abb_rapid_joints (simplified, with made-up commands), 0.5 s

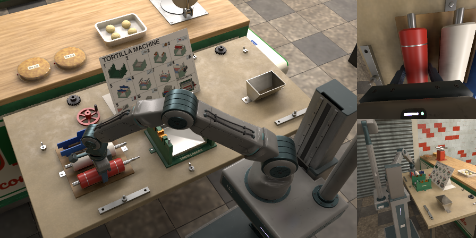R joints 36 54 -6 78 7 48 -41, 533 -390 854, 1 1 -100, -6 -100 -1, 55. Torso joints 544. Base. Camera 746 394 2103, -37 -53 -76, -84 54 4
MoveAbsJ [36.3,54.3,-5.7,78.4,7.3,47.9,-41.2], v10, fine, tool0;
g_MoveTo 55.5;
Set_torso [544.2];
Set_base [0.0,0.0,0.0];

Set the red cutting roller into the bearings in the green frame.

MoveAbsJ [35.5,44.7,-8.5,80.7,8.2,55.4,-42.9], v200, fine, tool0;
g_MoveTo 45.4;
